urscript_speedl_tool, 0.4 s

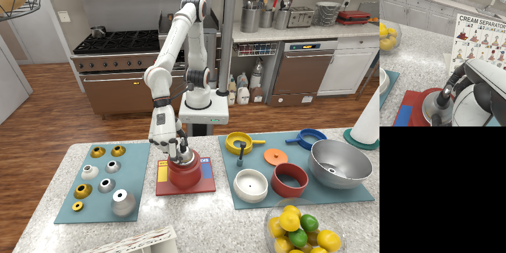R -43 585 546, 34 94 -1, -18 5 -98, 35, tips 26 27 163, 22 104 163, 9 64 89, -15 61 80, -31 59 72. Base. Camera 1653, -2 64 77, 100 3 0

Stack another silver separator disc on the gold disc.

speedl(in_tool([-0.001, 0.000, 0.004, 0.00, 0.00, 0.00]), a=5)
rq_move(186)
set_thumb([0.001, -0.064, 0.027])
set_index([-0.010, 0.059, 0.028])
set_middle([0.000, 0.000, 0.000])
set_ring([0.000, 0.000, 0.000])
set_little([0.000, 0.000, 0.000])
set_base([0.000, 0.000, 0.000])
